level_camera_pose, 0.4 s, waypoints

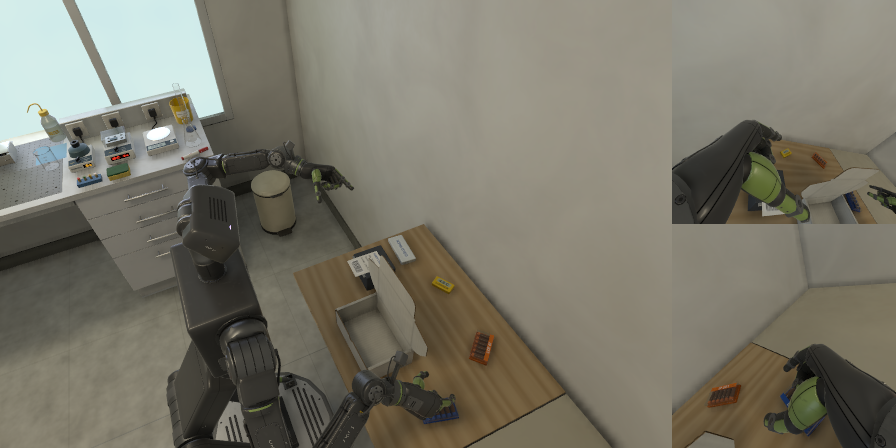R 205 1103 481, 52 61 60, 71 9 -70, 46, tips 15 5 125, 15 88 126, 6 44 75, -10 40 66, -22 39 60. L -51 907 1031, 43 42 -80, -88 -1 -48, 71, tips 15 12 123, 15 -104 124, 6 -44 74, -10 -40 66, -22 -39 59. Base. Camera 2106, -4 71 70, 100 5 0
R551776370552561560571509430046t500500500i500500500m500500500r500500500l500500500 L487727508543542420412499452071t500500500i500500500m500500500r500500500l500500500 B500500500

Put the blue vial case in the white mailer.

R546789368567570527534504406045t500500499 Li500498500
